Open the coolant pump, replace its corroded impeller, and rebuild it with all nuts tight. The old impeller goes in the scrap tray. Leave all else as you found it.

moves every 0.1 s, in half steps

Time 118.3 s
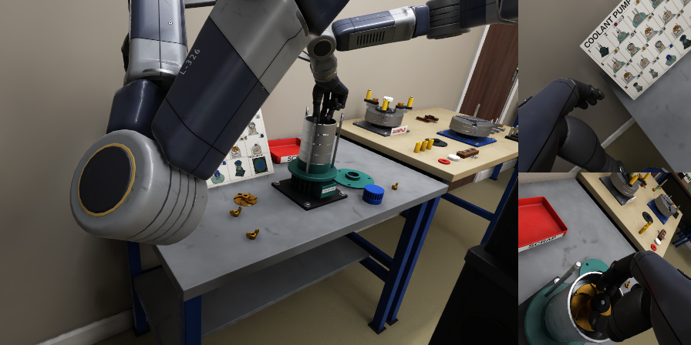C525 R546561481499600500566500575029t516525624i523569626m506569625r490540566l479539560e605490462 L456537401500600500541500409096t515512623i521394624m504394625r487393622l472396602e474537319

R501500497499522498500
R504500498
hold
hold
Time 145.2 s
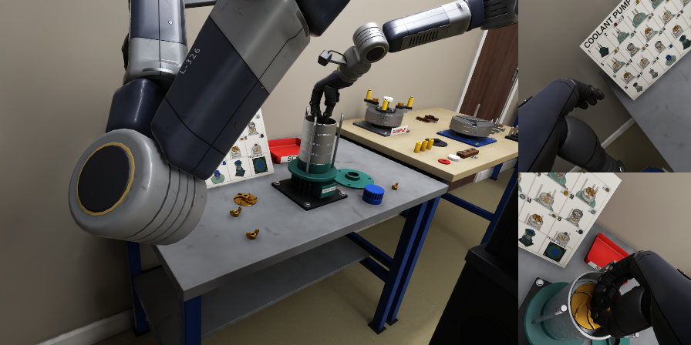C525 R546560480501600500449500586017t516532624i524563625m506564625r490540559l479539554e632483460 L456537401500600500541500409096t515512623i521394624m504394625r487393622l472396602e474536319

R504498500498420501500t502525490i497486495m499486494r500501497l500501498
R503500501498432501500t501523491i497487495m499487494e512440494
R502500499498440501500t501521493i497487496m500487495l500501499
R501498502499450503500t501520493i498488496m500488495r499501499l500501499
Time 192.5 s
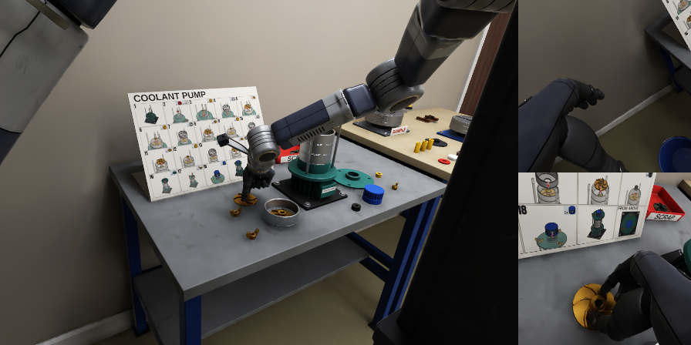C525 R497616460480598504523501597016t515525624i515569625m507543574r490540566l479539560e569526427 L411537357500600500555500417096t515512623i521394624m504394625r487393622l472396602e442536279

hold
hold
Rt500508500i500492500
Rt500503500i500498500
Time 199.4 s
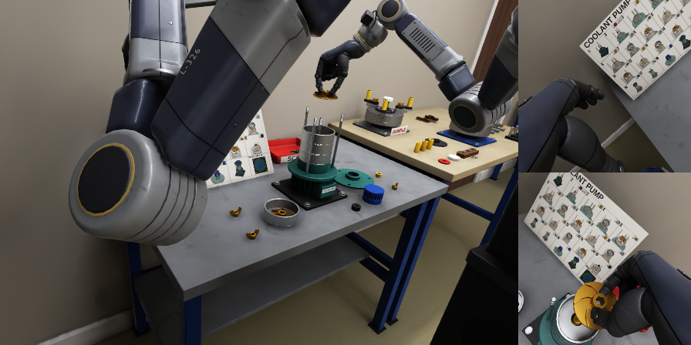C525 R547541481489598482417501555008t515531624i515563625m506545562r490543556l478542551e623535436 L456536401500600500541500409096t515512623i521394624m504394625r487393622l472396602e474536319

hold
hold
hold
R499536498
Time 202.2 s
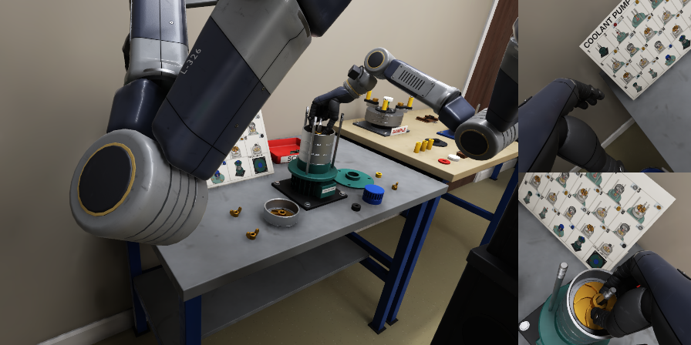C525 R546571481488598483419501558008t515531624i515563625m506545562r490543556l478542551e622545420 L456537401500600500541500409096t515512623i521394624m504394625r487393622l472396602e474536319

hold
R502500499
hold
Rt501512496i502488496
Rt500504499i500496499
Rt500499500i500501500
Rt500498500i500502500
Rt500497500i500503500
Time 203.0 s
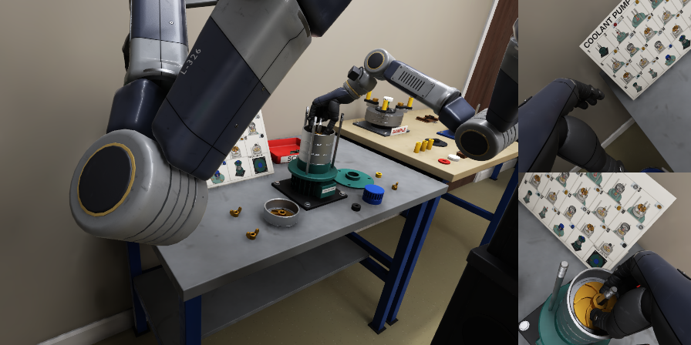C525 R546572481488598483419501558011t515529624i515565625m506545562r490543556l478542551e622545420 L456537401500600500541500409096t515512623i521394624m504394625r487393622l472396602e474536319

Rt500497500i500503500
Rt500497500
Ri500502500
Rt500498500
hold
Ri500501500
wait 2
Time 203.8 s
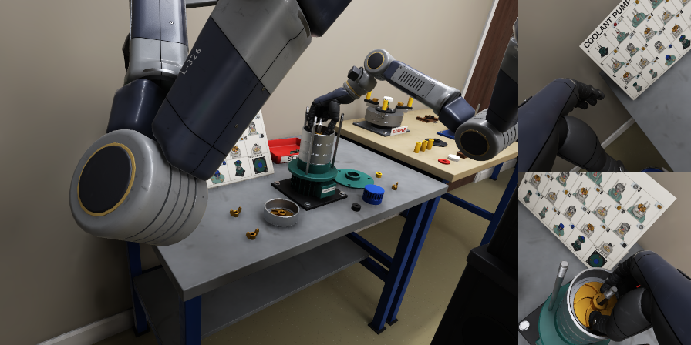C525 R546572481488598483419501558016t515526624i515568625m506545562r490543556l478542551e622545420 L456537401500600500541500409096t515512623i521394624m504394625r487393622l472396602e474536319

R502456499t500497500i500502500m500499505r500500503l501498502e507488523
R502412499i500503500m500498507r500499504l500499503e510476542
R504396498t500499500i500501500m500498507r500498507l500498505
R501402497m500500506l500499503
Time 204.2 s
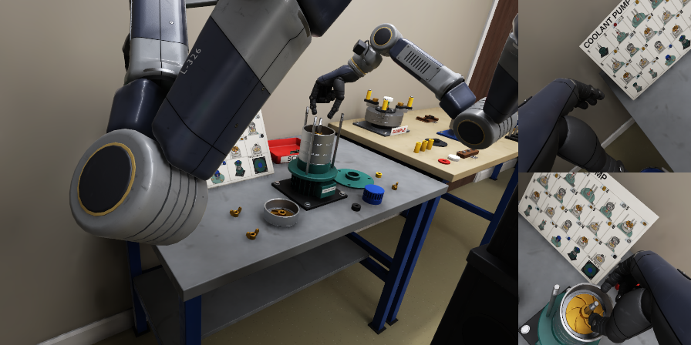C525 R546554481488598483419500558018t515523624i515571625m506543570r490541562l478540556e623541427 L456537401500600500541500409096t515512623i521394624m504394625r487393622l472396602e474536319

R501428497m500500505r500501503
R501458497m500500502r500500502l500500502
R502480499m500500502r500500502
hold
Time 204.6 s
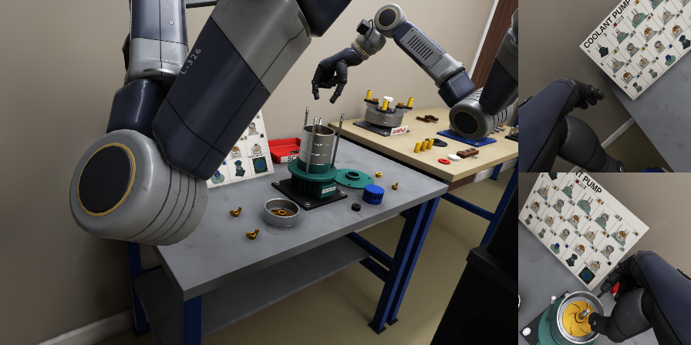C525 R546546481488598483419500558018t515524624i515570625m506543573r490541565l478540558e623538433 L456537401500600500541500409096t515512623i521394624m504394625r487393622l472396602e474536319

Rr500499501l501500501
Rl501500501
hold
Rl500500501
Rt500499501i500501501m500500501
Rt499492502i501510503m499501512
Rt499479502i503522502m499512533
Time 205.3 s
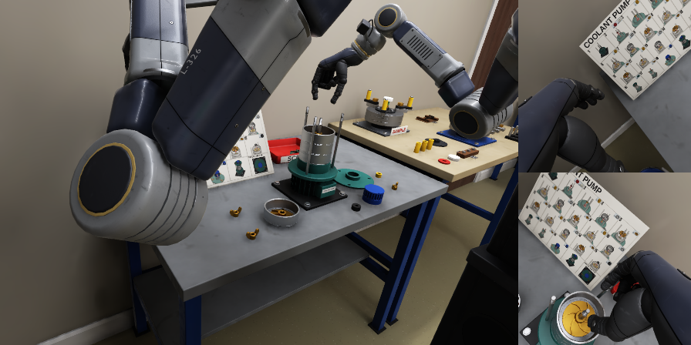C525 R546546481488598483419501558027t515518626i516578628m505543583r490540566l478540559e623538433 L456537401500600500541500409096t515512623i521394624m504394625r487393622l472396602e474536319

Rt500471499i507529499m498540546
Rt501474497i506523496m501559535
Rt501484497i505513497m501545515
Rt500493498m502526502
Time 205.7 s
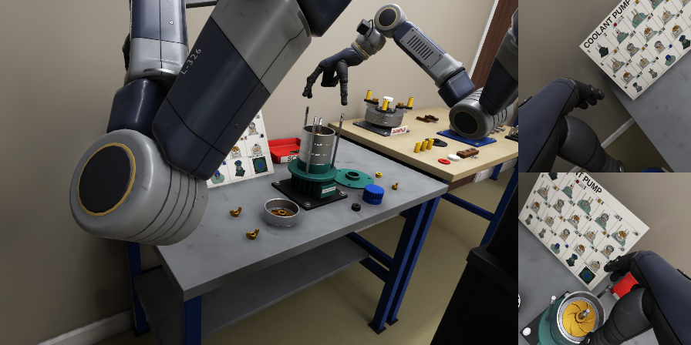C525 R546546481488598483419501558096t515490624i523605624m506597626r490540566l478540559e623538433 L456537401500600500541500409096t515512623i521394624m504394625r487393622l472396602e474536319

hold
hold
R540494517500506500500t500508501i500497501m500497499
R581492539502514499500t500516501i500488501m500488499
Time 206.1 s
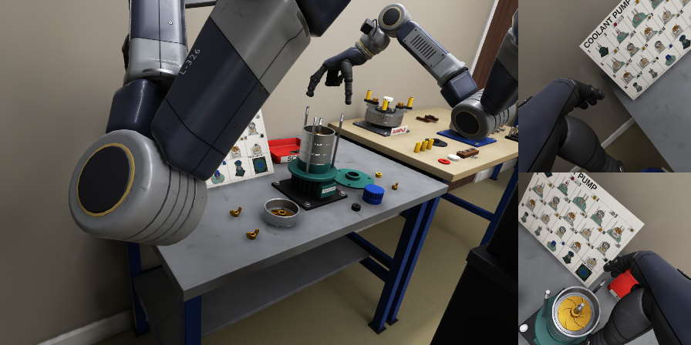C525 R552545484488598484421501561095t515493624i524604625m507603625r490540566l478540559e624538432 L456537401500600500541500409096t515512623i521394624m504394625r487393622l472396602e474536319

R596496547502516499500t500515501m500489500e537498490
R597502549502516499500t500512500i500489500m500488500
R597502549504516498500t500514500i500489500m500488500
R594504548503516496500t500514500i500488500m500488500
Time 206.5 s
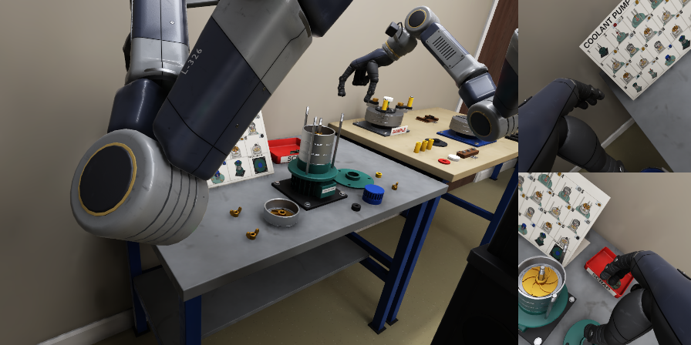C525 R573546495487598487429500570060t515512624i524587626m506587625r490540566l478540559e631538429 L456536401500600500541500409096t515512623i521394624m504394625r487393622l472396602e474536319

R594508548501514497500t500514500i500489500m500488500
R594512548502514499500t500510500i500489500m500488500
R591520545504516498500t500508500i500488500m500488500
R590532544503516496500t500502500i500494500m500495500e523494493
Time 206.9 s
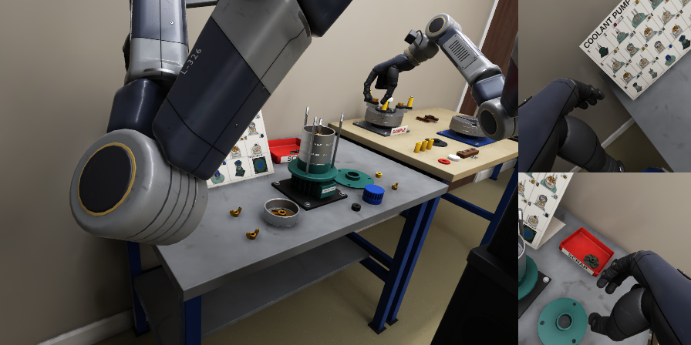C525 R593550506487599490437500578032t515524624i524572626m506572625r490540566l478540559e636537428 L456537401500600500541500409096t515512623i521394624m504394625r487393622l472396602e474536319

R585546542503516496500t500502500i500494500m500495500
R576560538504516498500t500503499i500498499m500498499
R561574531504516498500t500501500i500497500m500497500
R551584525503516496500t500504499i500497499m500498499
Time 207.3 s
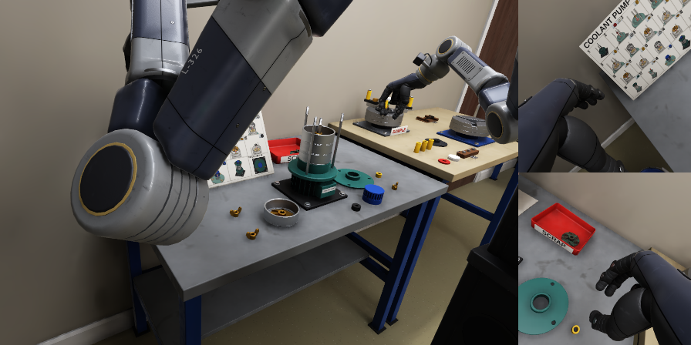C525 R609564514487599492447500585027t515526624i524568625m506568625r490540566l478540559e638537425 L456536401500600500541500409096t515512623i521394624m504394625r487393622l472396602e474536319

R536594517501516497500t500499500i500499500m500499500
R525602510503516496500
R513604504503516496500m500500501
R504604500504516498500e483518480
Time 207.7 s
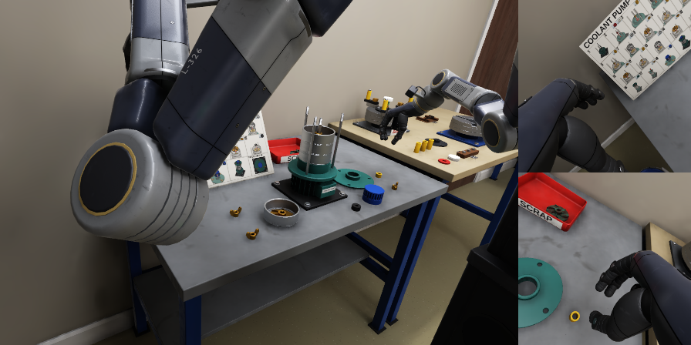C525 R614584517488599494456500590027t515526624i524567625m506568625r490540566l478540559e635541421 L456536401500600500541500409096t515512623i521394624m504394625r487393622l472396602e474536319

R499604498504516498500e485514483
R498600496503516496500
R496574497501512497500
R497542499502506499500
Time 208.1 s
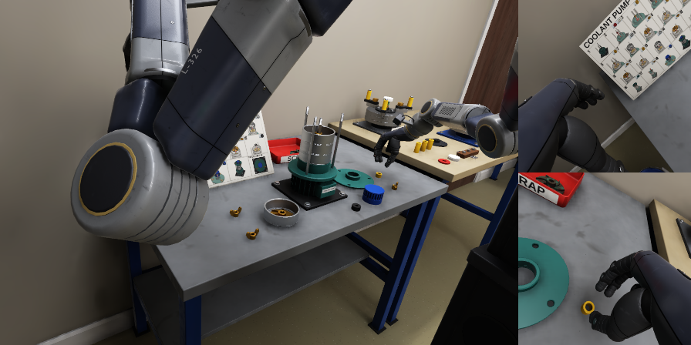C525 R614606517489599496467500594027t515526624i524567625m506568625r490540566l478540559e632544418 L456537401500600500541500409096t515512623i521394624m504394625r487393622l472396602e474536319

R499518498
hold
hold
hold
R500522500
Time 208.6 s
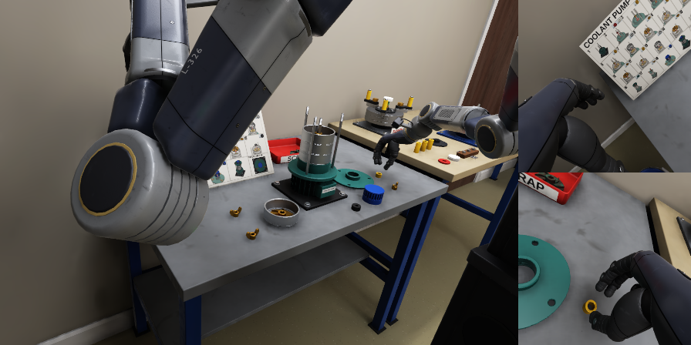C525 R613607517489599497467499594027t515526624i524567625m506568625r490540566l478540559e631544418 L456536401500600500541500409096t515512623i521394624m504394625r487393622l472396602e474536319

R499544503501500497500
R499544503
R500532500
R502516499
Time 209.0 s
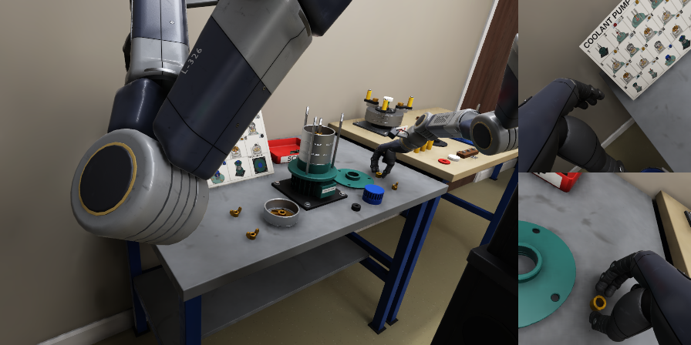C525 R613616517490599497467500594027t515526624i524567625m506568625r490540566l478540559e630543421 L456537401500600500541500409096t515512623i521394624m504394625r487393622l472396602e474536319

hold
hold
Rt500503500i500497500m500495500
Rt500511500i500489500m500489500
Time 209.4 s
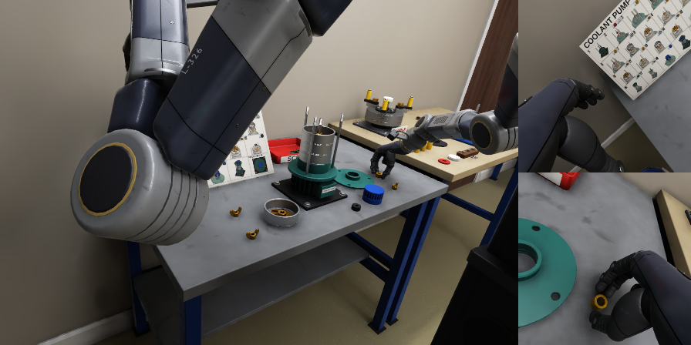C525 R613617517490600497467500594025t515526624i524567625m506566626r490540566l478540559e630543421 L456536401500600500541500409096t515512623i521394624m504394625r487393622l472396602e474536319

Rt500504500i500499500m500498499
Ri500499500m500497499
Rt500503499i499497499m500496499
Rt501510497i499493498m499492498r500501498l501500498
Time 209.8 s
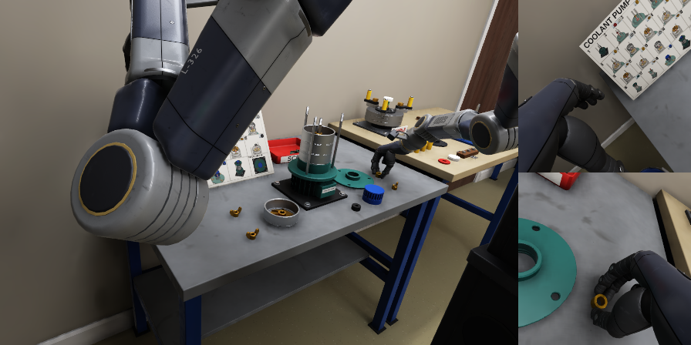C525 R613617518490600497467500594015t515531624i523561625m507560625r490540566l478540559e630543421 L456537401500600500541500409096t515512623i521394624m504394625r487393622l472396602e474536319

Rt501514496i499492498m499492497r500500497
Rt501511497i499495499m500495498r500500497l501500497
Rr500500497
Rr500500497l500500498
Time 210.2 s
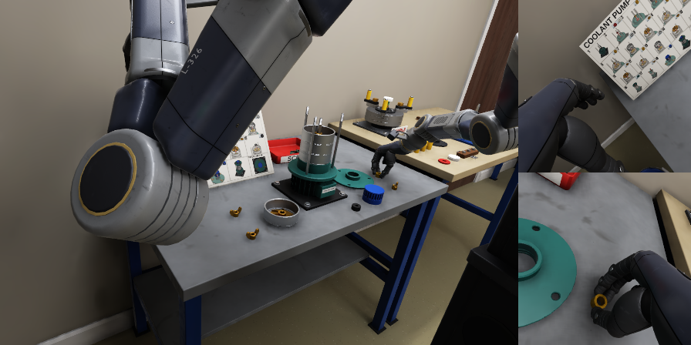C525 R613617517490600497467500594013t515532624i523561625m506559625r490540562l479540556e630543421 L456537401500600500541500409096t515512623i521394624m504394625r487393622l472396602e474536319

Rr500500497l500500498
hold
Rr500501497l500501498
R499494498
R499470498r500501498l500501498
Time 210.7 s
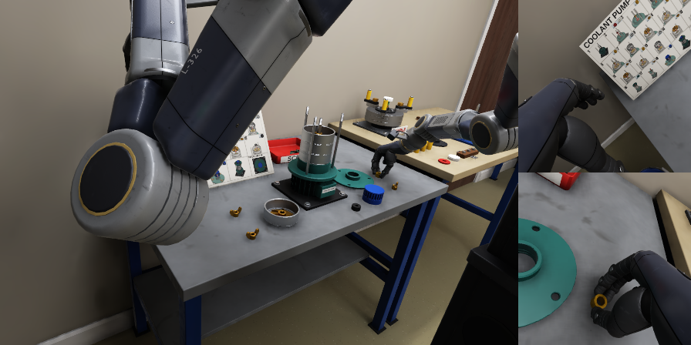C525 R613617517490600497467500594013t515532624i523561625m507559625r490540559l479540553e630543421 L456537401500600500541500409096t515512623i521394624m504394625r487393622l472396602e474536319

R501440497
R501414497500494500500t500510497r499501498l500501498
R499402498498488501500t500511497i500494498
R500396500498484501500t500513496m499494497r500501499e525488510
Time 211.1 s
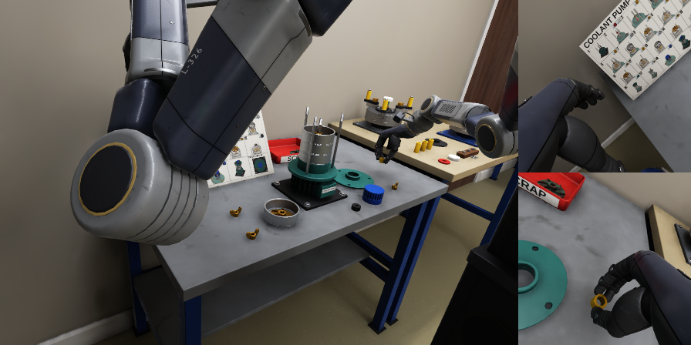C525 R613599517490599497463499593013t515532624i523560625m507559625r490542556l478542551e632544419 L456536401500600500541500409096t515512623i521394624m504394625r487393622l472396602e474536319

R500396500500484500500t500515496i499493498m499493497r500502499e527484513
R495396496500484500500t501515495
R489396492498484501500t501516495i498492498m500492497
R480398488498484501500
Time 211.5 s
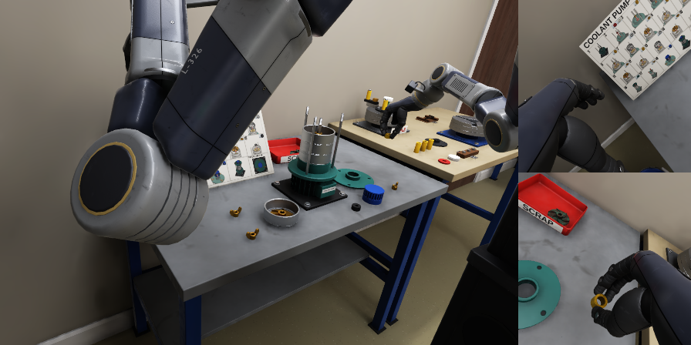C525 R612577517491600496452500588012t515533624i524560625m506559625r490543555l478542551e637540422 L456536401500600500541500409096t515512623i521394624m504394625r487393622l472396602e474536319

R471402483500484500500
R459410476500484500500
R446418469498484501500
R432432463498484501500e500488518
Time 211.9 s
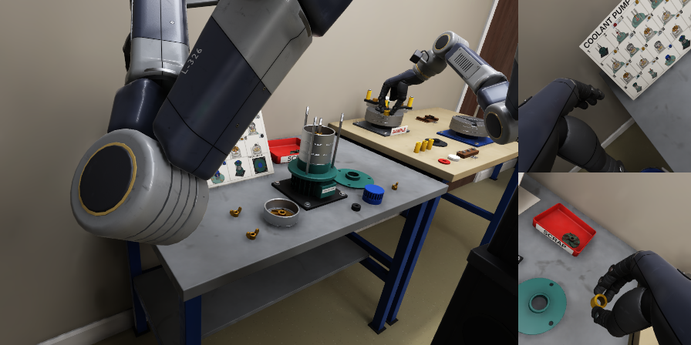C525 R603557512492600495442500582012t515533624i523560626m506559625r490543555l478542551e638537426 L456536401500600500541500409096t515512623i521394624m504394625r487393622l472396602e474536319

R423448456500484500500e496494513
R417462453500484500500e487500509
R412474451498484501500e480502508
R411484449498484501500e479504507
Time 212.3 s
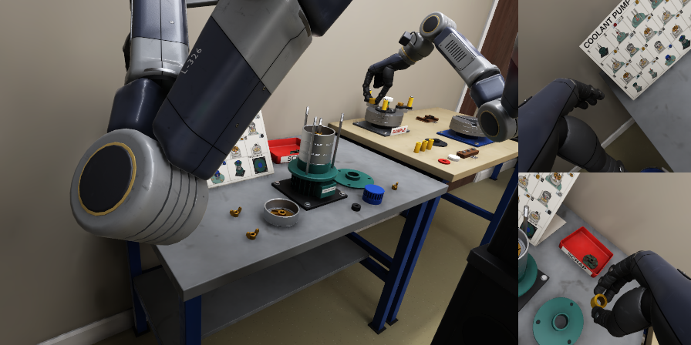C525 R588549504493600494434500575012t515533624i523560626m506559625r490543555l478542551e635537428 L456536401500600500541500409096t515512623i521394624m504394625r487393622l472396602e474536319

R411492449501484502500t501512496i499492497
R411496449501484502500t501510497i499494497m500494497
R411498449500486500500i499494498
R411500449500486500500
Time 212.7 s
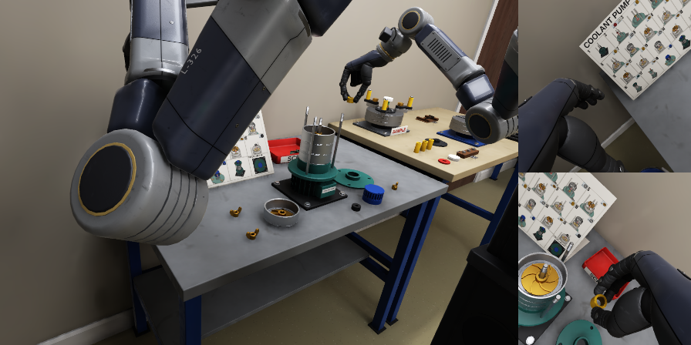C525 R565547491494600493425500566012t515532624i524560625m507558625r490543555l478542551e629539429 L456537401500600500541500409096t515512623i521394624m504394625r487393622l472396602e474536319

R412502451498484501500
R420516454498486501500
R433530462501490502500e480508497
R461534477
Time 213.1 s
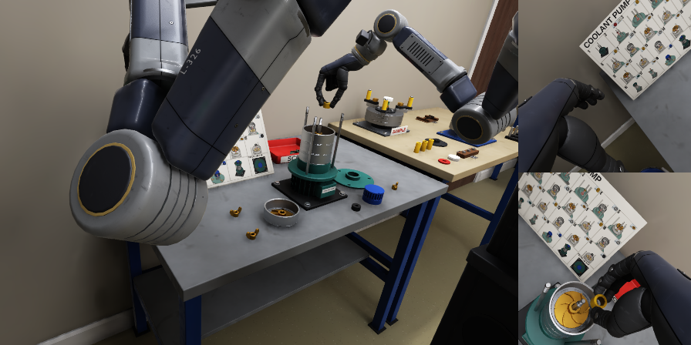C525 R547551482494600492418500558012t515532624i524560625m507558625r490543555l478542551e623540430 L456537401500600500541500409096t515512623i521394624m504394625r487393622l472396602e474536319

R489530492
R504516498t500511497
R504504500500500500500
hold
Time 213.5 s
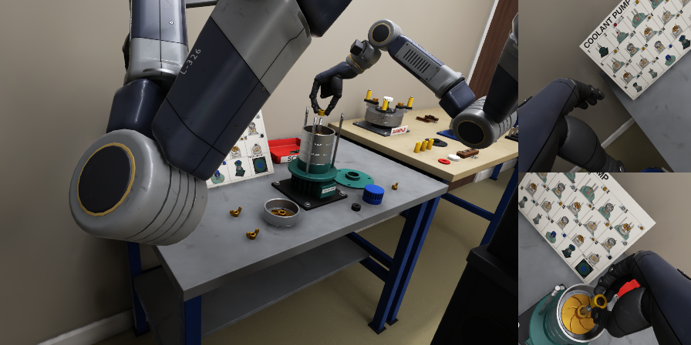C525 R546555481494600492418499557012t515532624i524560625m507558625r490543555l478542551e623541428 L456536401500600500541500409096t515512623i521394624m504394625r487393622l472396602e474536319

hold
R504506498
R504514498
R504518498
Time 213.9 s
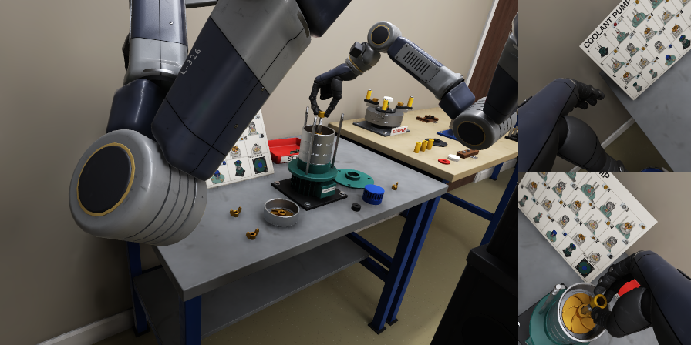C525 R546557481494600492418500557012t515532624i524560625m507558625r490543555l478542551e623542427 L456537401500600500541500409096t515512623i521394624m504394625r487393622l472396602e474536319

R504516498
R504516498
R501520497
R501528497
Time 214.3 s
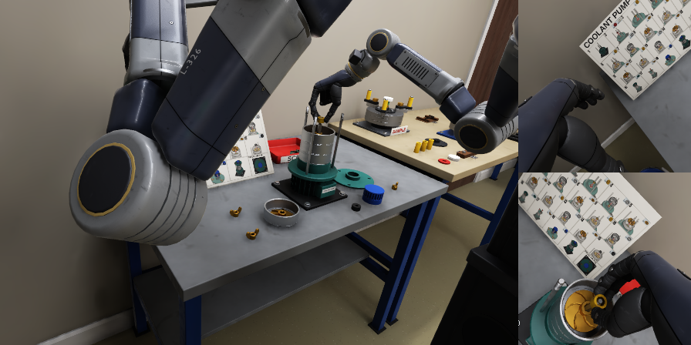C525 R546561481494600492418500557012t515532624i524560625m507558625r490543555l478542551e623543424 L456537401500600500541500409096t515512623i521394624m504394625r487393622l472396602e474536319

R502534499
R502532499
R502524499
R504512498
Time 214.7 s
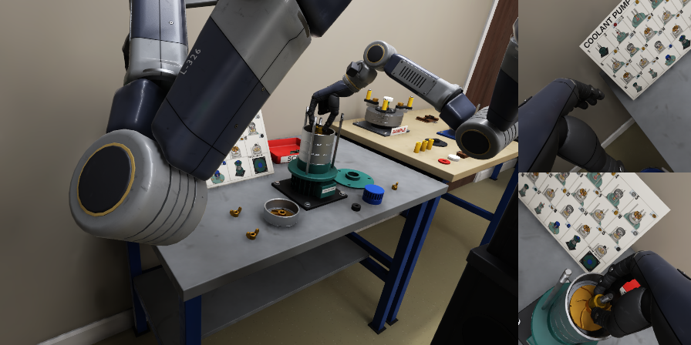C525 R546568481494600492418500557012t515532624i524560625m507558625r490543555l478542551e623545421 L456537401500600500541500409096t515512623i521394624m504394625r487393622l472396602e474536319

hold
R501500497
hold
hold
